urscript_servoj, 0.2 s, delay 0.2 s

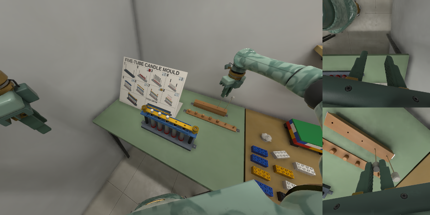R joints 89 57 -89 64 120 -102 32, 538 -487 957, -2 -1 -100, 10 -99 1, 14. L joints 97 64 -70 124 154 -137 -120, 379 283 1118, 0 1 -100, 80 59 0, 35. Torso joints 344. Base. Camera 141 -16 1379, 66 -14 -74, -21 -98 0
servoj([1.5539, 0.9986, -1.5532, 1.1126, 2.0890, -1.7743, 0.5649]) # right
rq_move(223) # right
servoj([1.6958, 1.1103, -1.2156, 2.1558, 2.6825, -2.3927, -2.0953]) # left
rq_move(174) # left
set_torso([0.344])
set_base([0.000, 0.000, 0.0000])

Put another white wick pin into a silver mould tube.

servoj([1.6124, 1.0097, -1.5481, 1.1360, 2.1342, -1.8617, 0.6172]) # right
rq_move(232) # right
set_base([0.000, 0.000, -0.0005])
